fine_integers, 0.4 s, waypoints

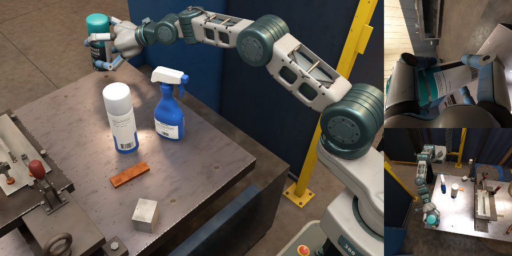R 229 -892 116, 45 -80 -40, 48 59 -65, 80, tips 0 -47 156, 54 0 157, 0 52 157, -45 0 156. Camera 670 22 757, -47 -52 -72, -74 67 -1
22925,-89168,11623,2977,21654,-11444,7979,0,-4659,15556,5363,0,15717,0,5220,15695,-4538,0,15607

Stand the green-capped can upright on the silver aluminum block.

23739,-88074,15614,2817,22463,-10635,6487,0,-2582,14984,963,200,14217,200,922,14194,-1040,200,14307
